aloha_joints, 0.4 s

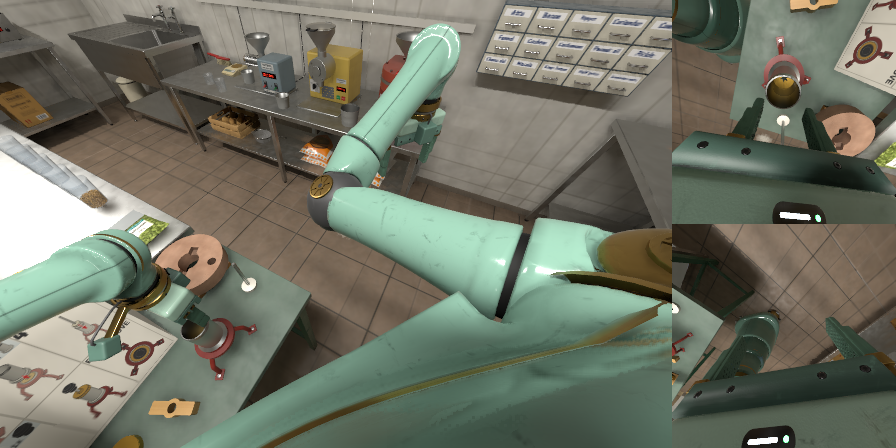R joints 70 -23 56 104 34 162 37, 430 -373 350, 0 0 -100, 0 -100 0, 110. L joints 72 46 -88 122 105 -105 -116, 351 173 216, -1 -1 -100, 71 70 -1, 54. Torso joints 452. Base. Camera 100 -33 683, 56 -27 -79, -44 -90 0
[1.250, 0.806, -1.528, 2.135, 1.826, -1.833, -2.028, 0.50, 1.214, -0.409, 0.973, 1.819, 0.592, 2.835, 0.647, 1.00, 0.452, 0.000, 0.000, 0.000]

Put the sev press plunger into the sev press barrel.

[1.312, 0.575, -1.540, 1.798, 1.866, -1.809, -1.699, 0.39, 1.215, -0.410, 0.973, 1.820, 0.591, 2.834, 0.647, 1.00, 0.452, 0.000, 0.000, 0.000]
